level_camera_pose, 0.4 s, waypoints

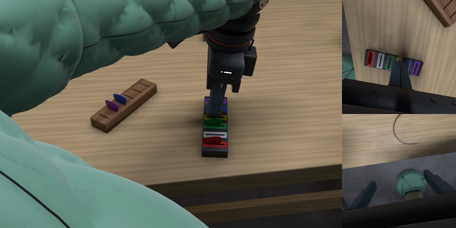R 374 246 469, 0 100 0, 98 0 19, 110. L 58 427 546, -12 99 1, 9 0 100, 0. Camera 463, -2 63 78, 100 3 0
R593561367500600500598500519110 L514607386488599501509500600000

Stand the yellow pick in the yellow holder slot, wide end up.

L515607386488599501509500600013
